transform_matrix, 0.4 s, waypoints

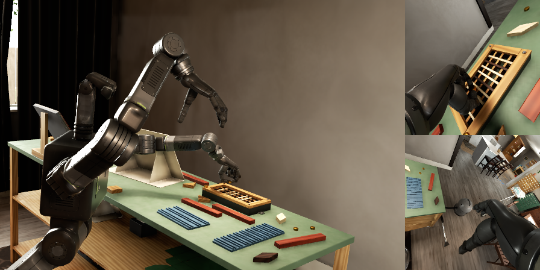R 423 -273 1362, 0 0 -100, 100 0 0, 96, tips 15 -12 123, 21 106 124, 4 106 125, -13 107 122, -28 104 102. L 573 498 950, 2 1 -100, -95 -30 -2, 7, tips 18 -32 106, 18 -61 108, 6 -45 63, -11 -43 56, -22 -42 51. Base. Camera 424 -1570 1572, 0 98 -19, 100 1 7
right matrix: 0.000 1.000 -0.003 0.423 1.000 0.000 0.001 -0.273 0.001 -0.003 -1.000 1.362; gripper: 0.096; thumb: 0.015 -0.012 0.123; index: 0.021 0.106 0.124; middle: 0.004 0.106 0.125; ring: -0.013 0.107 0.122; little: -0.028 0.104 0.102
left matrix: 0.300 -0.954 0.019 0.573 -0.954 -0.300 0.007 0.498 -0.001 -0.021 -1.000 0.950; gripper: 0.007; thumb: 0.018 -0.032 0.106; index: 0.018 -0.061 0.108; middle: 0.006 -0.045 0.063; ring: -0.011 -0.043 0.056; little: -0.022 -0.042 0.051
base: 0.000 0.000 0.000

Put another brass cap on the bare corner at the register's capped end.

right matrix: 0.000 1.000 -0.004 0.423 1.000 0.000 0.001 -0.273 0.001 -0.004 -1.000 1.362
left matrix: 0.560 -0.828 0.022 0.564 -0.829 -0.559 0.018 0.591 -0.003 -0.028 -1.000 0.949; gripper: 0.000; thumb: 0.018 -0.042 0.101; index: 0.020 -0.049 0.101; middle: 0.006 -0.044 0.063; little: -0.021 -0.041 0.052
base: 0.000 0.000 -0.001
